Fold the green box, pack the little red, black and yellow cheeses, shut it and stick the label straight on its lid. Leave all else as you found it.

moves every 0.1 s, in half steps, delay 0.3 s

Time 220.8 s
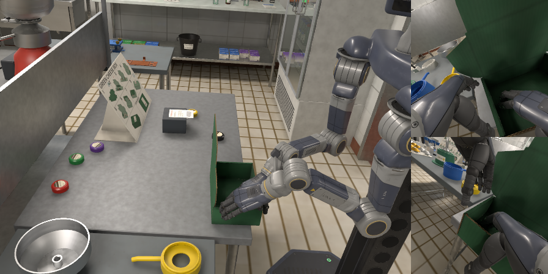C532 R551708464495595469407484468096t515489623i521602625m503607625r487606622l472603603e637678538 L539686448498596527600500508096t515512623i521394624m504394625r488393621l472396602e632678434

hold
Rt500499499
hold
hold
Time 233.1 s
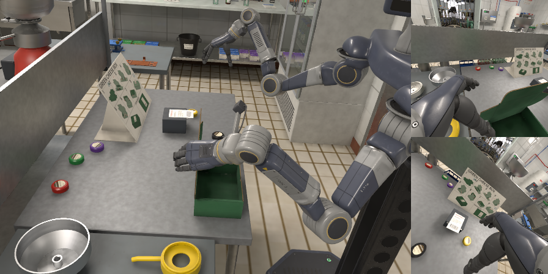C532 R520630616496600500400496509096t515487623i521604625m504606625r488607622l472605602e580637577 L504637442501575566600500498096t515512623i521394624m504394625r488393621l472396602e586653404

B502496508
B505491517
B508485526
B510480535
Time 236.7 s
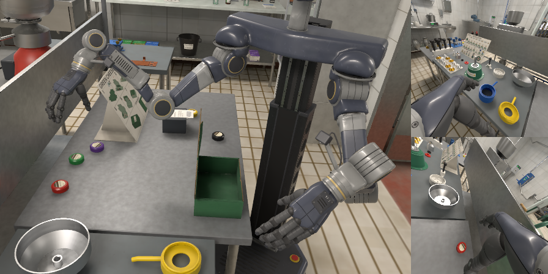C532 R400639488498600497440497420088t515494624i521596625m504599625r488600622l472600605e469641523 L545637388443575535552500585096t515512623i521394624m504394625r488393621l472396602e620653439

R469596496500508500500t500507500i500496500m500498500l500497501
R470596495500508500500t500502500i500499500m500497500r500497500
R469596496501508502500
R469596496503508501500
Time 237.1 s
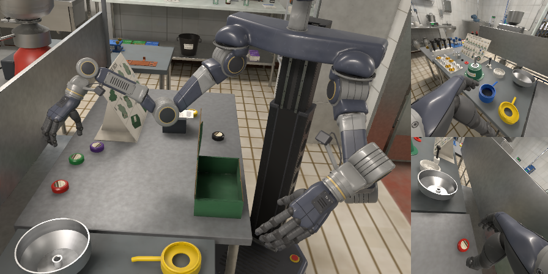C532 R393661487499600498435498424075t515502624i521590625m504593625r488592622l472594608e473648525 L545637388443575535552500585096t515512623i521394624m504394625r488393621l472396602e620653439

R468596494502508499500l500499501
R468596494500508500500
R470588497501506502500l500499500
R482552500501504502500l500501500
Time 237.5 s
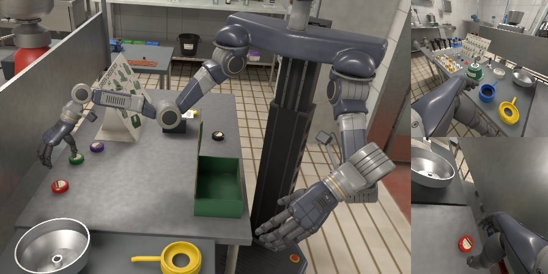C532 R386681486500600500431500427073t515503624i521591625m504591625r488592622l473593608e474650526 L545637388443575535552500585096t515512623i521394624m504394625r488393621l472396602e620653439

R496514500
hold
hold
hold
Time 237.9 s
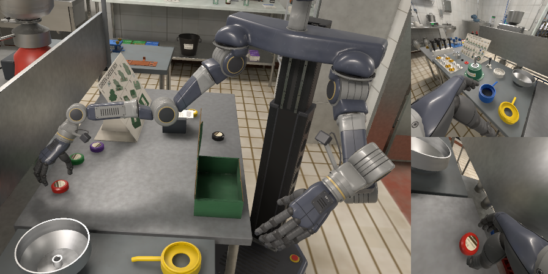C532 R381696485501600500428501430073t515503624i521591625m504591625r488592622l472593608e472647527 L545637388443575535552500585096t515512623i521394624m504394625r488393621l472396602e620653439

hold
hold
hold
R503496501
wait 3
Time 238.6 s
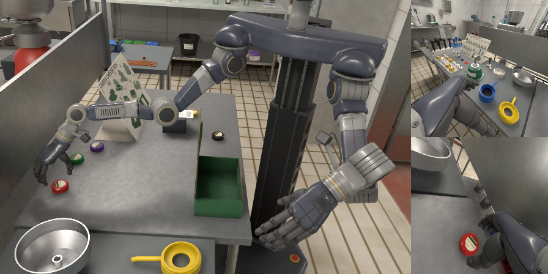C532 R381696485500600500428500430073t515503624i521591625m504591625r488592622l472593608e472647527 L545637388443575535552500585096t515512623i521394624m504394625r488393621l472396602e620653439

R504516503t500506500i500495500m500495500r500495500l500497501
R506534504
R506536504t500506500i500495500m500495500l500494501
R503528501t500505500i500495500m500495500r500495500l500493501
R503524501t500505500i500495500m500495500r500495500
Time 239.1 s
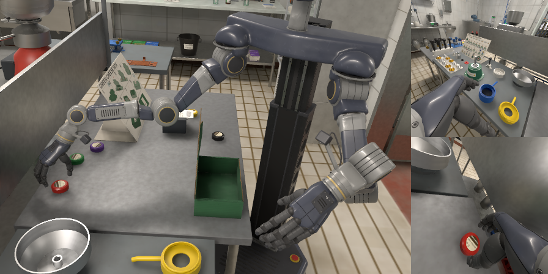C532 R381700485500600500428500430066t515507624i521587625m504587625r488588622l472591609e472648527 L545637388443575535552500585096t515512623i521394624m504394625r488393621l472396602e620653439

R503520501t499505500i500495500m500495500r500495500l500495500
R503512501t499504500i500495500m500495500r500495500l500496500
R501502502t500499500i500495500m500499500r500495500l500496500
Rt500503500i500499500r500495500l500496500
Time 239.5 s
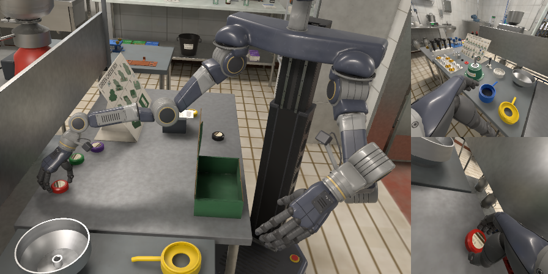C532 R382706485500600500428500430055t515512624i521582625m504582625r488583622l473584609e472648527 L545637388443575535552500585096t515512623i521394624m504394625r488393621l472396602e620653439

Rt501509500i500498500m500499500
Rt501511500i500498500
Ri500496500m500497500r500498500l500499500
Rt500509499i500495499l500499500
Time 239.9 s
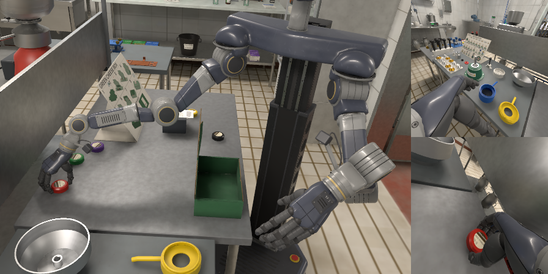C532 R381706485500600500428500430054t515512624i521580625m504581625r488577622l473578609e472648527 L545637388443575535552500585096t515512623i521394624m504394625r488393621l472396602e620653439

Rm500496499
R503496501
R503474501i500495500
R503448501
R505430502
R513426503500498500500
